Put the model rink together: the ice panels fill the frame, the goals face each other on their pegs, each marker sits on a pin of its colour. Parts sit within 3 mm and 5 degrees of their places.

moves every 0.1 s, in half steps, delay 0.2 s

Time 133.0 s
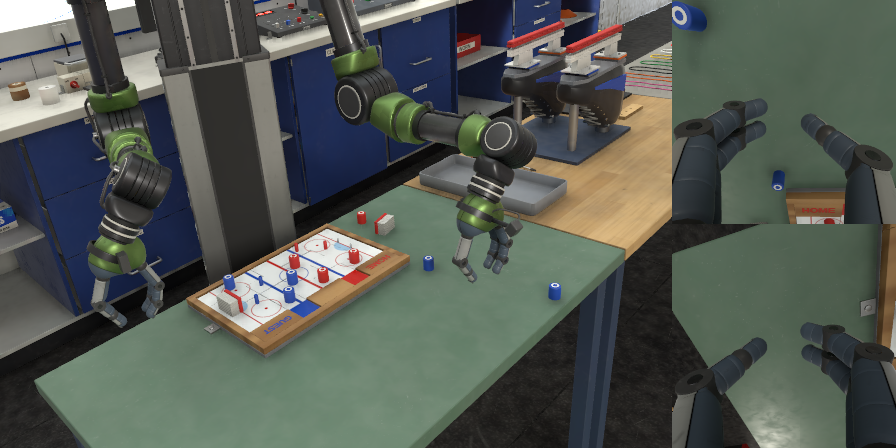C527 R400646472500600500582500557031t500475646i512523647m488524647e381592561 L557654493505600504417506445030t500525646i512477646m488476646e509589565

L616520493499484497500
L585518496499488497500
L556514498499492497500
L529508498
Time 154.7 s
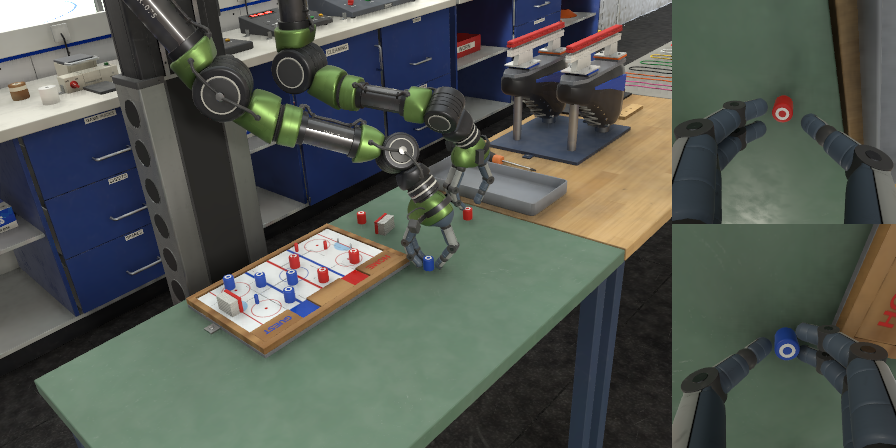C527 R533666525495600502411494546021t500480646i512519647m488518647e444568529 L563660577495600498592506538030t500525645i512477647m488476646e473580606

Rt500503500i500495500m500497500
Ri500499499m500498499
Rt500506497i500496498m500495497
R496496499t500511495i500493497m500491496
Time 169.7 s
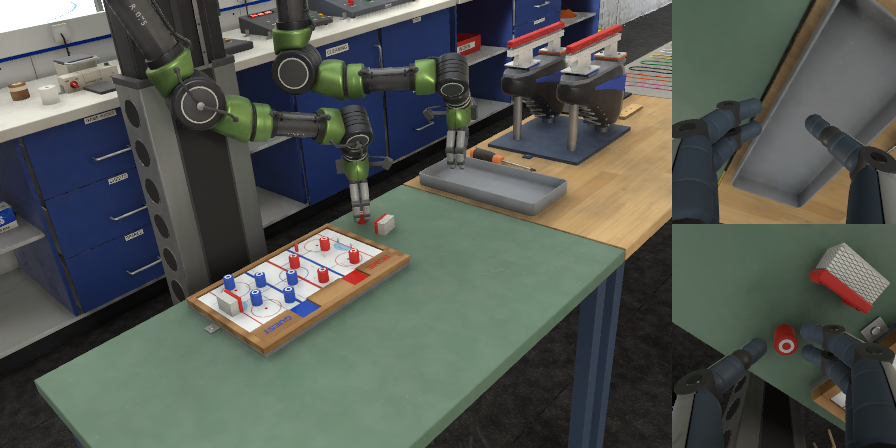C527 R500664585500600494505494400031t500476645i512523646m488523647e427575540 L564646608500600500538500593039t500528645i512472646m488472646e472580604

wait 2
R498500499t500503500i500497500m500495499
Rt500504500i500496500m500494499
R498502499m500495500
R498500499t500504500i500496500m500496500
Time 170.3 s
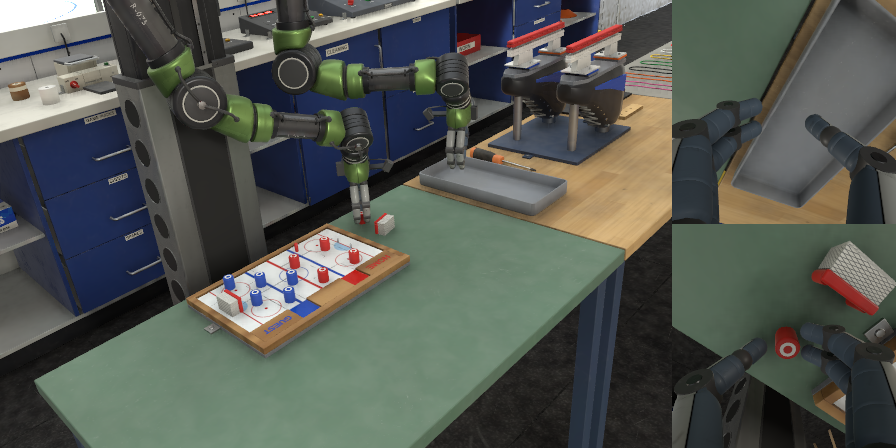C527 R500666585500600494505494400030t500476645i512523646m488523647e428575540 L564646608500600500538500593039t500528645i512472646m488472646e472580604

Rt500504500i500496500m500496500
Rt500504500i500496500m500495500
Rt500504500i500496500
Rt500504500i500496500m500496500
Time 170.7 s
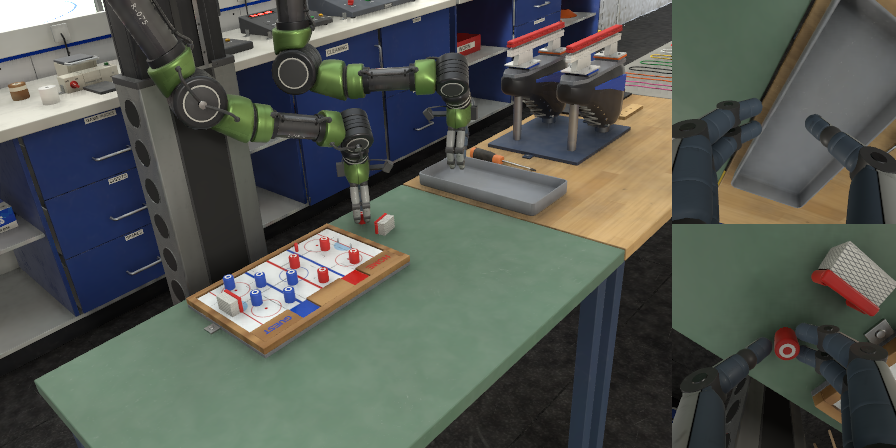C527 R500666585500600494505494400021t500480645i512519646m488517646e428575540 L564646608500600500538500593039t500528645i512472646m488472646e472580604

Rt500499500i500496500m500500501
R496498499i500496500m500501500 L494498498
R491486495t500504498i500498499m500496498 L485498490500510500500
R483472487500502500500t500511496i500496498m500492497 L467498479500524500500
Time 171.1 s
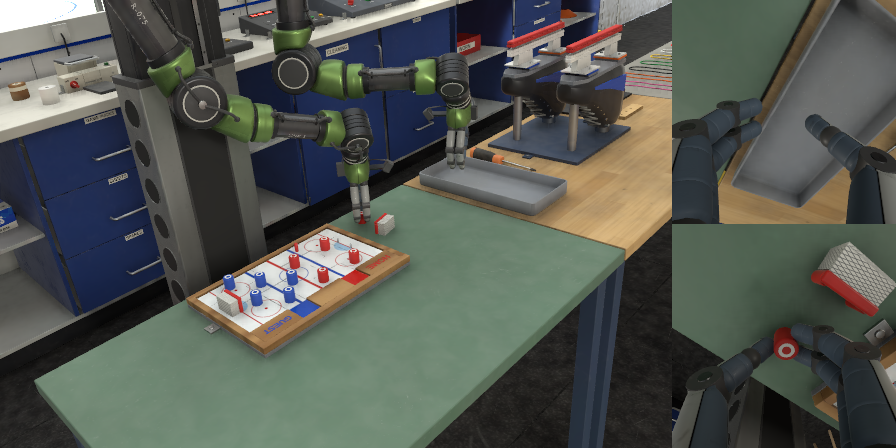C527 R500666585500600494505494400014t500484645i512515646m488514647e428575540 L564646608500600500538500593039t500528645i512472646m488472646e472580604

R465454469t500509497i500498498m500494498 L441502458497548501500
R444444449500506500500t500508497i500496498m500494498 L416506438499570504500
R419444425498508499500t500508497i500494498m500492497 L407512411503592510500
R402450408498510499500t500509497i500493498m500491497 L404518393508602514500
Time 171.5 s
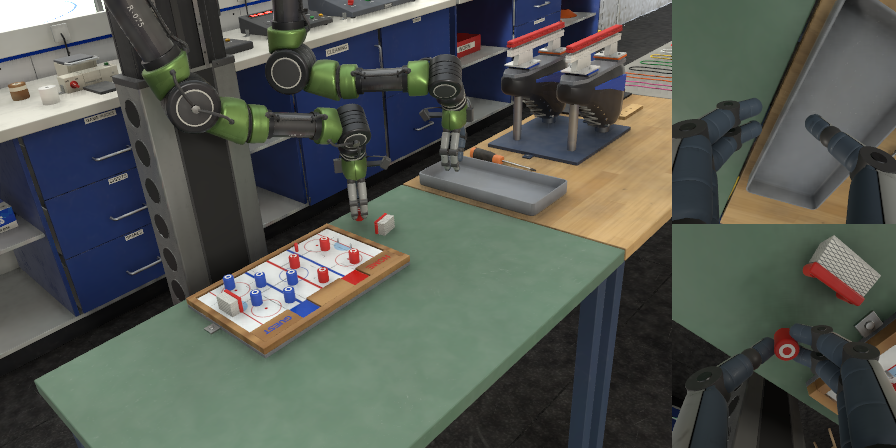C527 R498662583500600494504494400012t500485644i512514646m488514646e423576538 L559646605499600500549500587039t500528645i512472646m488472646e466580606

R393466400500512500500t500510496i500492497m500490496 L397520395514598508500
R395482398500514500500t500511496i500492497 L388520406514586497500
R401496405499516502500m500490496 L384522428504592495500
R408504414497516501500 L383528447489606502500
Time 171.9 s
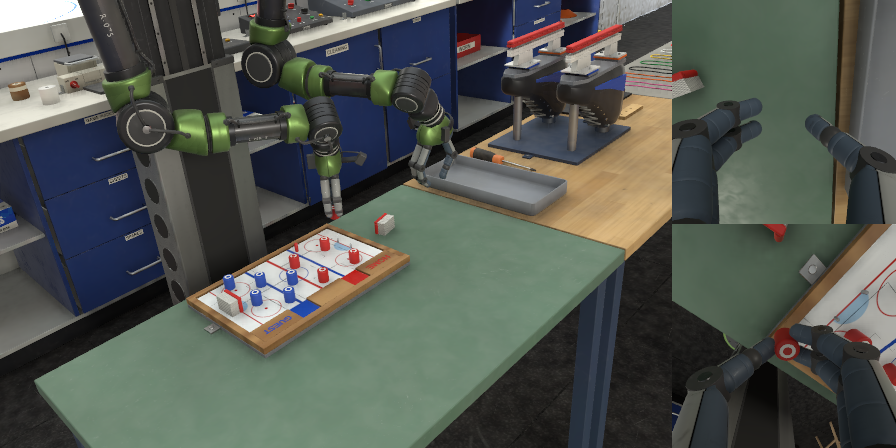C527 R483653569501600494499494400011t500485644i512514646m488513646e402580529 L543649588495600506588502547039t500528645i512472646m488472646e455577615

R425510433497514501500 L395532460483614511500
R446514452498510499500 L410532466482610513500
R470514472500506500500 L435526469488590510500
L455522472492566505500
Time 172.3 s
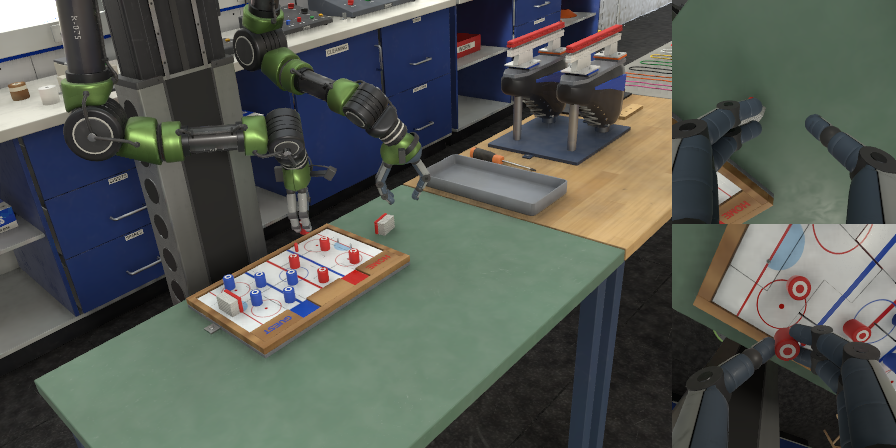C527 R467653553500600494490494401011t500486644i512513646m488513646e382579525 L523654577499600507599502489039t500528645i512472646m488472646e448570633

R498504495 L475514480495540502500
hold
L494504498
hold
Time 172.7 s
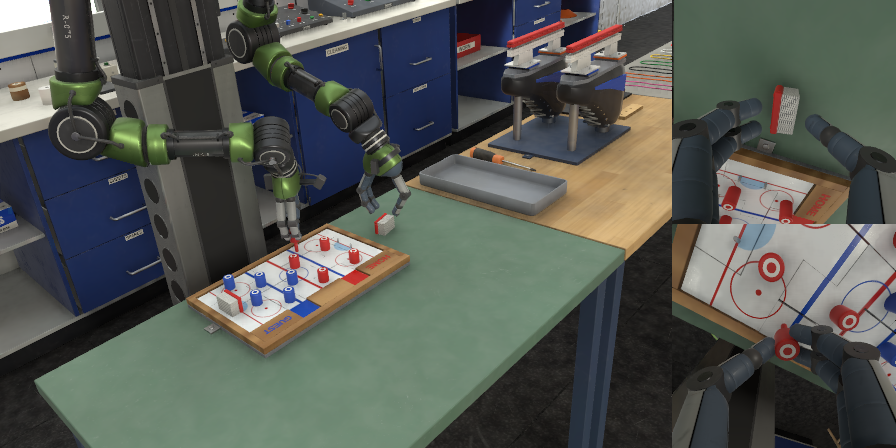C527 R463655550500600494487494401011t500486644i512513646m488513646e378578525 L514658572497600503584504446039t500528645i512472646m488472646e445568638

hold
hold
hold
hold
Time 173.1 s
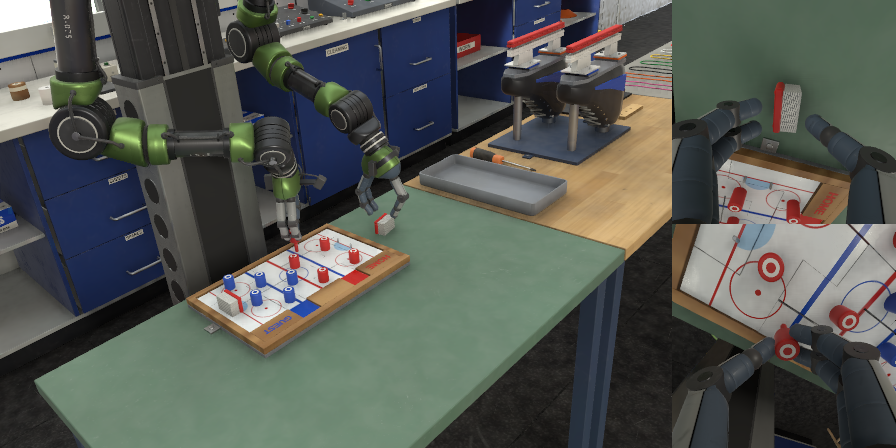C527 R463655550499600494487494401011t500486644i512513646m488513646e378578525 L513658572497600502583504444039t500528645i512472646m488472646e445568638

R502500501 L501500498
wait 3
R500500500499500502500
R500502500496500505500 L500502500
R500504500493500506500 L500506500
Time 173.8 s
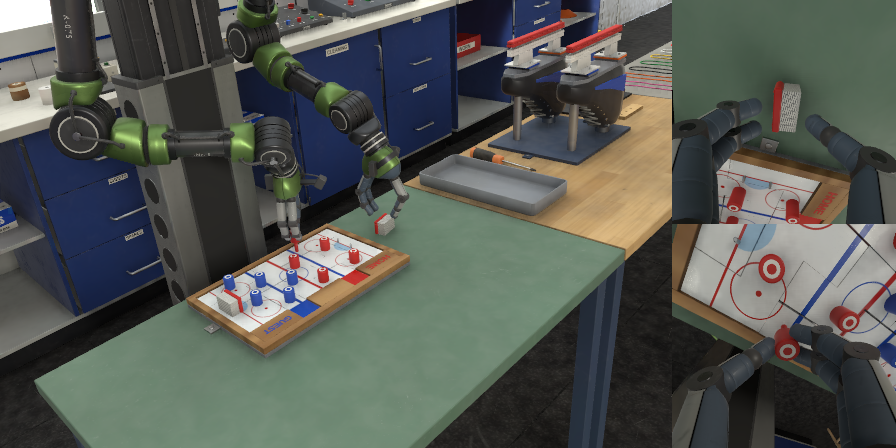C527 R464655550499600494487494401011t500486644i512513646m488513646e378578525 L513658572497600502583504444039t500528645i512472646m488472646e445568638

R500508500 L501510498
R500510500 L501512498
R500512500 L501512498
R500512500 L500512500
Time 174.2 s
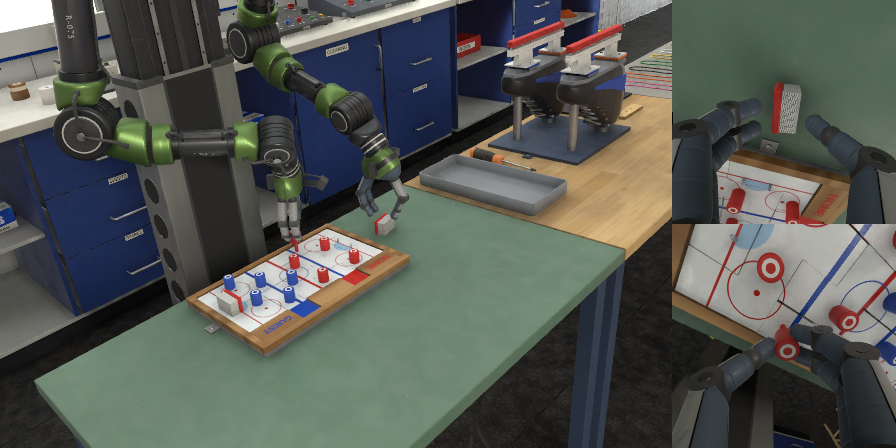C527 R464656550497600491487491401011t500486644i512513646m488513646e380579525 L513659572497600502583504444039t500528645i512472646m488472646e446568637

R500514500 L500512500
R498514499 L500510500
R498514499 L500508500
R500514500 L500506500
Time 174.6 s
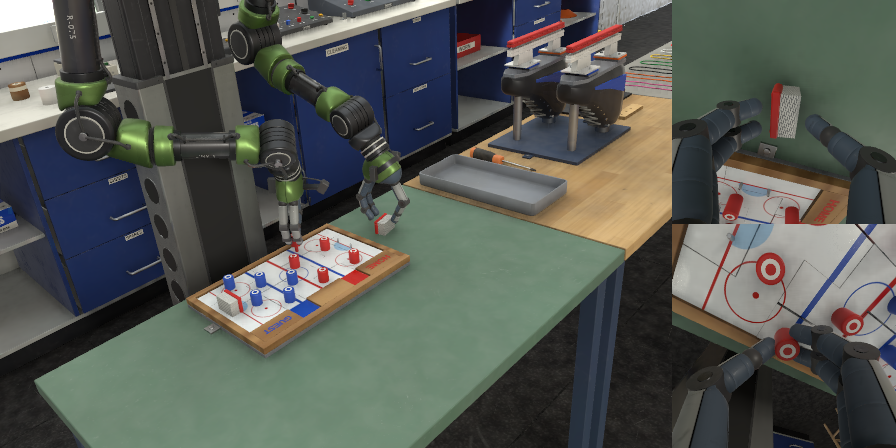C527 R464658550497600491487491401011t500486644i512513646m488513646e381579525 L513661572497600502583504444039t500528645i512472646m488472646e446568637

R500514500 L500506500
R500510500
hold
R500502500
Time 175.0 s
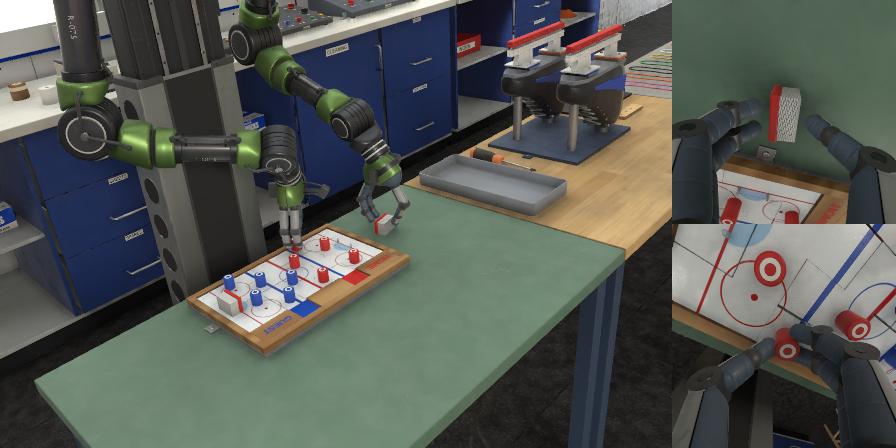C527 R464661550496600491487491401011t500486644i512513646m488513646e382579525 L514663572497600502583504444039t500528645i512472646m488472646e447569636

hold
Rt500510497i500492497m500489496
Rt500509497m500490496 Li500501500m500501500
Rt500504499i500497499m500496499 L498500499t500496500i500504500m500504500
Rt500500499i500501500m500501500
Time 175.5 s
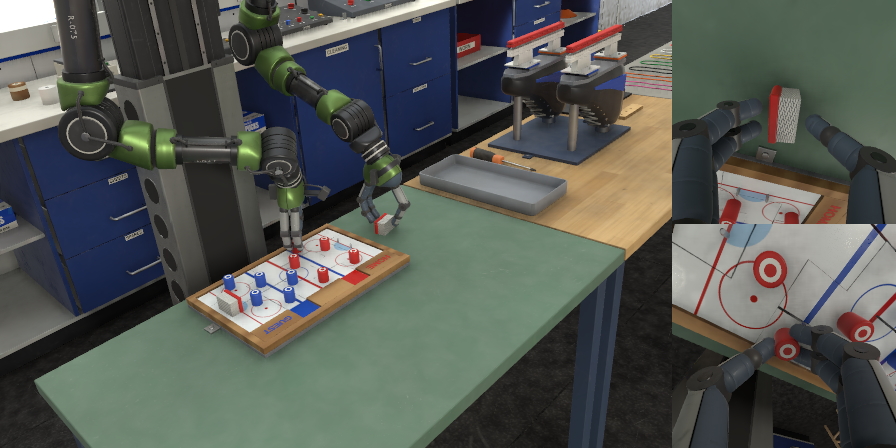C527 R464661550497600491487491401011t500486644i512513646m488513646e382579525 L514663572497600502583504444039t500528645i512472646m488472646e447569636

R498502499t500498500i500502500m500502500 L497500501i500504500m500504500
Rt500497500i500503500m500503500 L497500501t500496500i500504500m500504500
R498500499t500496500i500504500m500504500 Li500504500m500504500
R499496502t500490500i500511500m500512500 Lt500496500i500504500m500504500
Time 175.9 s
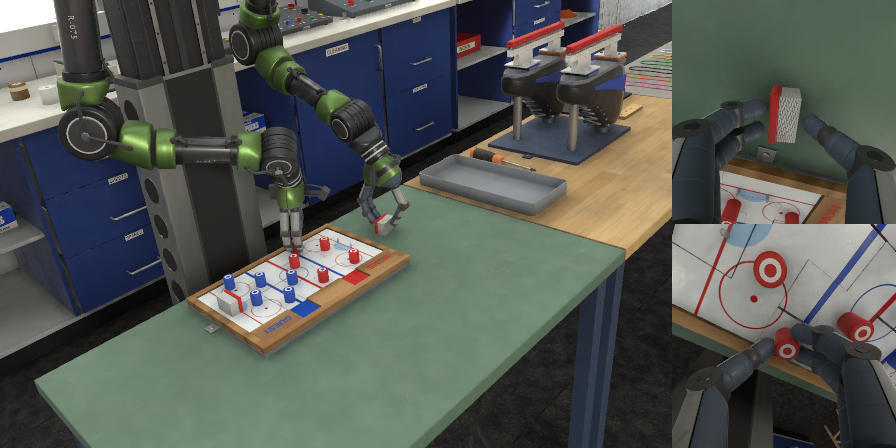C527 R464662550497600491487491401014t500484645i512515646m488515647e382579525 L513663572497600502583504444032t500525645i512475646m488476646e447569636

R499492502t500482501i500518501m500519500 Lt500496500i500504500m500504500
R500486500t500476501i500524501m500524500 Li500504500m500504500
R500478500t500476501i500524501m500524500 Lt500501500i500504500m500501500
R500470500t500484500i500517500m500516500 Lt500498499i500502499
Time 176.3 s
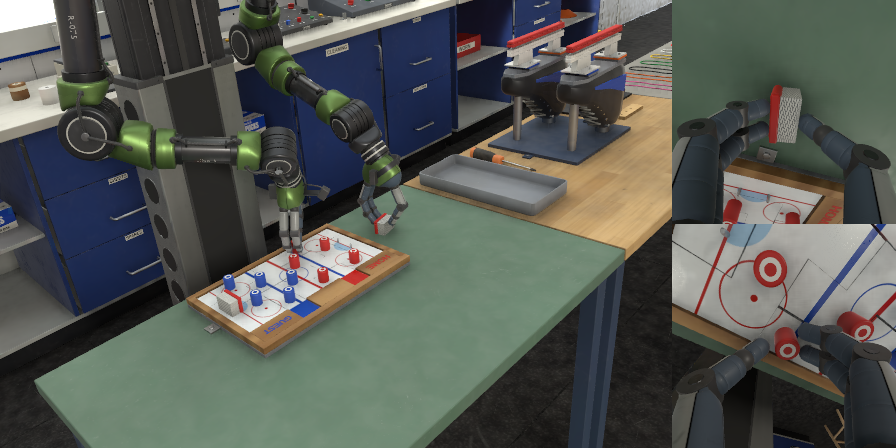C527 R464661550497600491487491401032t500475645i512524646m488524647e382579525 L513663572497600502583504444024t500521645i512480646m488480646e447569636

R501468487500506500500 L498494499499498502500t500493498i500504499m500504499
R505468470502512501500 L497486497499494502500t500488496i500506498m500507498
R511470438503526499500 L490474492500486500500t500490497
R516472412503536499500 L483462487500474500500t500490497i500508498m500508498
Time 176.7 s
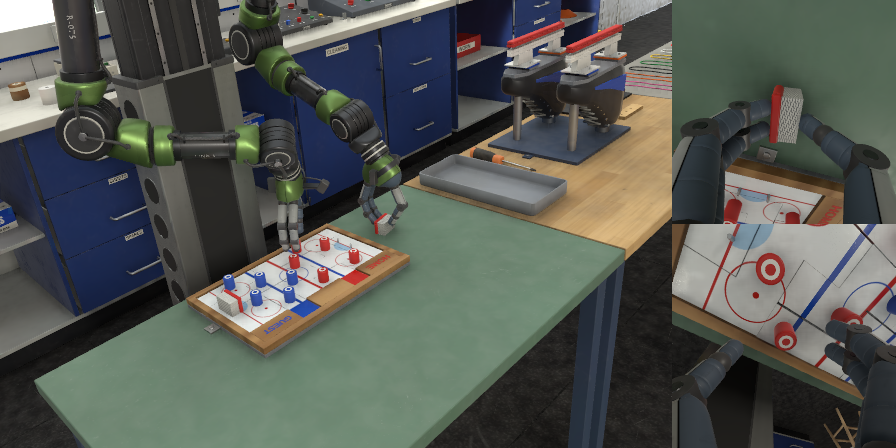C527 R464657549497600491487491401077t500452646i512547647m488546647e380579525 L513663572497600502583504444023t500521645i512481646m488480646e447569636

R520474384503548497500 L474454477500456500500t500491497i500508497
R524476368503554497500 L466448470500440500500
R526478358501556496500 L459454461501426498500
R527480354501556496500 L455464455501414498500
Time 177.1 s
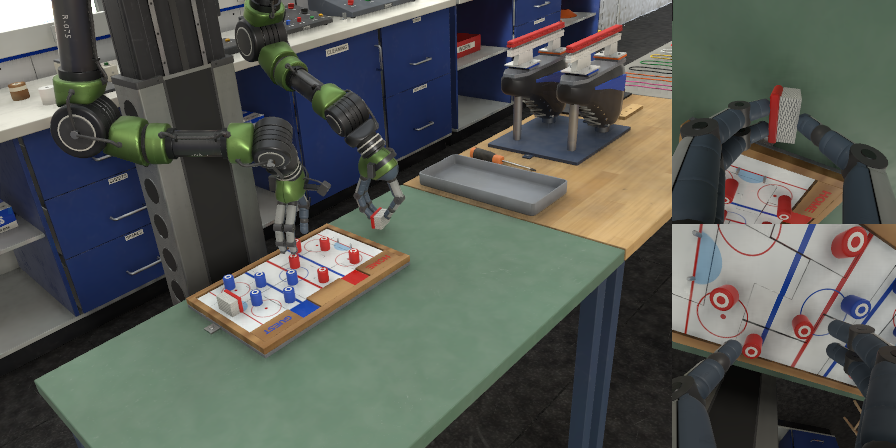C527 R466652536496600494468493406079t500451646i512548647m488547647e379578529 L511657570496600502590505456021t500519644i512481646m488481646e451568642

R528482352501554496500 L452480452500408500500
R527484350501550496500 L449494453500408500500
R527486350500546496500 L450504456502412501500
R525488354500542496500 L451510460502418501500
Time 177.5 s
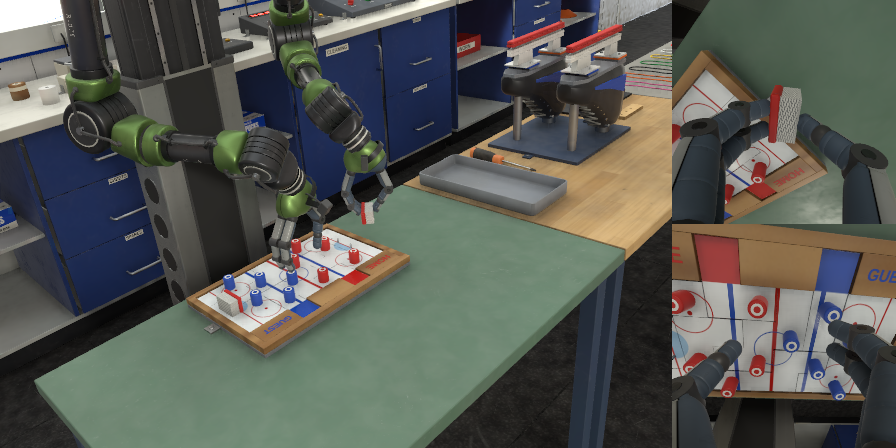C527 R471648511497600498438497421079t500451646i512548647m488547647e384579534 L503651563496600499600504502021t500519644i512481646m488481646e469571643

R523490365500536496500 L458514465501428503500
R521494382499530497500 L466516472501440503500
R515498409499522497500 L475516480501454503500
R511500436498516499500 L482516487502468501500
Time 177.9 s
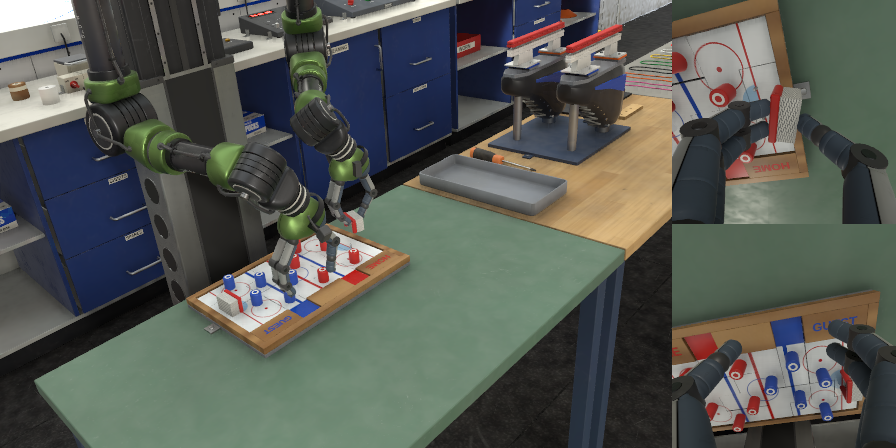C527 R475646489499600500422499438079t500451646i512548647m488547647e395580530 L496651556497600498589503545021t500519644i512481646m488481646e477576632

R505500463 L488512493500480500500
hold
hold
hold
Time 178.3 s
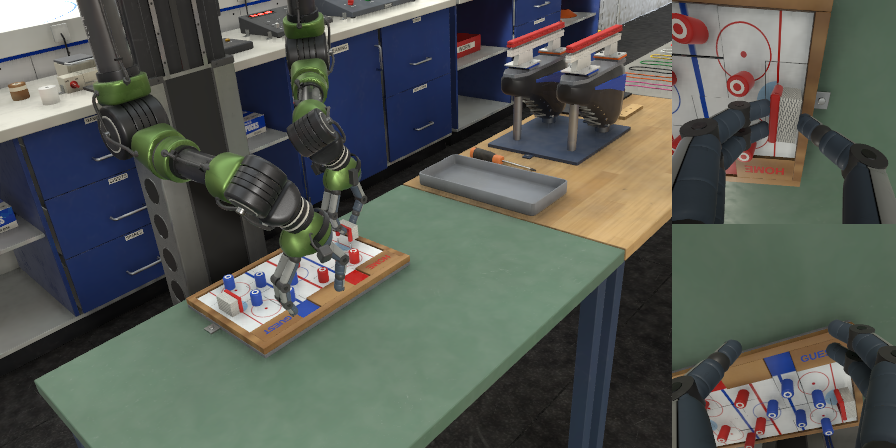C527 R478646473500600500414500449079t500451646i512548647m488547647e402580524 L492655552498600498573504568021t500519644i512481646m488481646e478578625

R499500502
hold
Li500508498m500509497
L499500502499500502500
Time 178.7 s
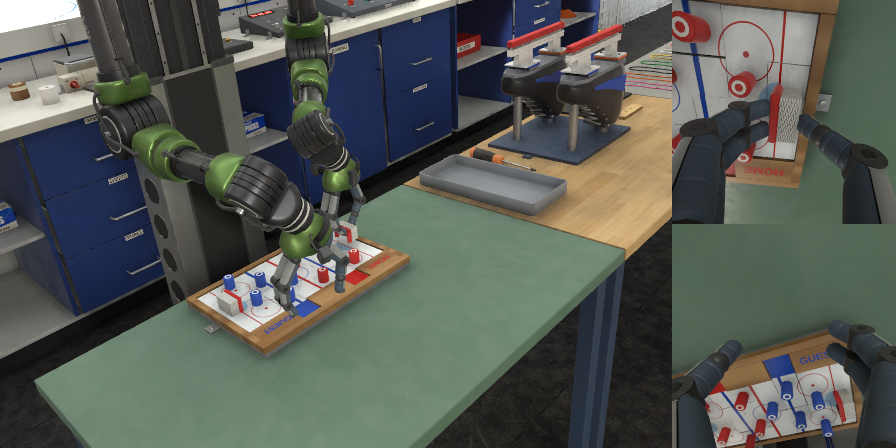C527 R478646472500600500414500449079t500451646i512548647m488547647e402580524 L491655552497600497572504569021t500519644i512481646m488481646e478578625

R499498502 L501502503499498502500
L501504503
L499506502
L497506501
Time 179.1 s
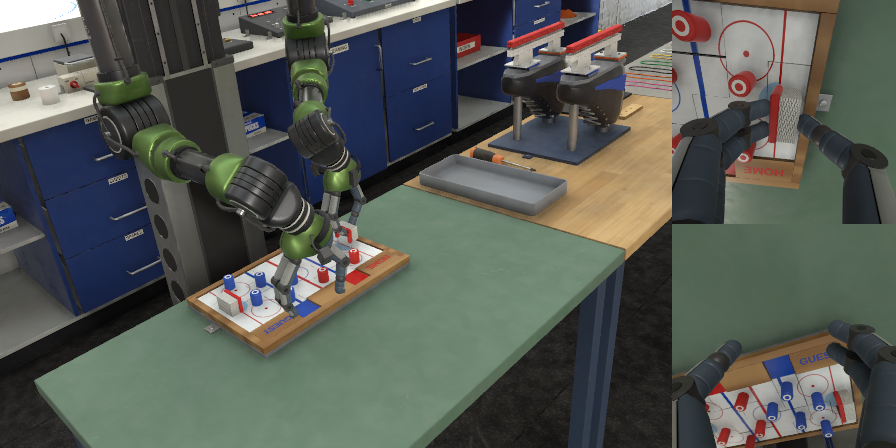C527 R478646472500600500414500449079t500451646i512548647m488547647e402580524 L492655552497600497572504569021t500519644i512481646m488481646e477578625

L497508501
L499508502
L500510500
L500508500
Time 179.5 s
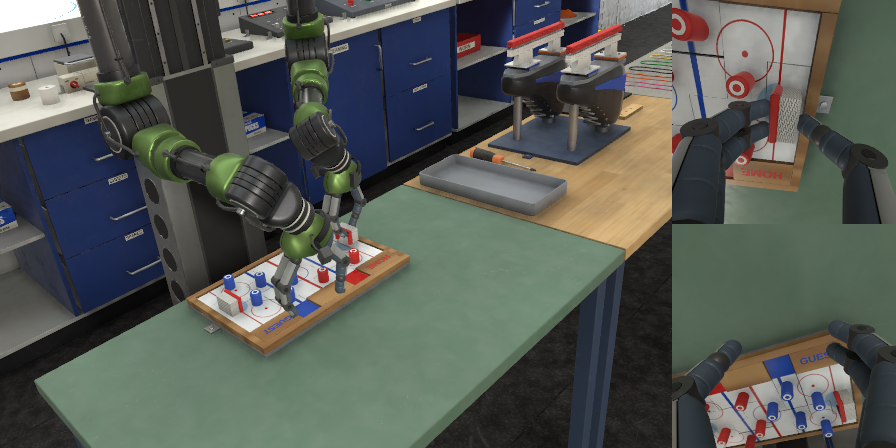C527 R478646472500600500414500449079t500451646i512548647m488547647e402580524 L492656552496600497571505570021t500519644i512481646m488481646e477578625

L497506501
L499504502
hold
L499500502
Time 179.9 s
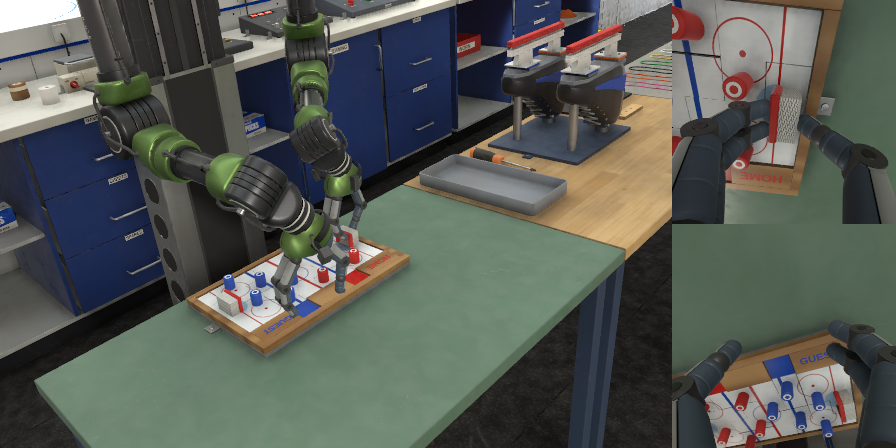C527 R478646472500600500414500449079t500451646i512548647m488547647e402580524 L492658552496600497571505570021t500519644i512481646m488481646e477578624

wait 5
L499498502
hold
hold
hold
R492496499501502498500 L497500501t500495499i500505498m500506498
R483494494501504498500 Lt500499500i500501500m500501500
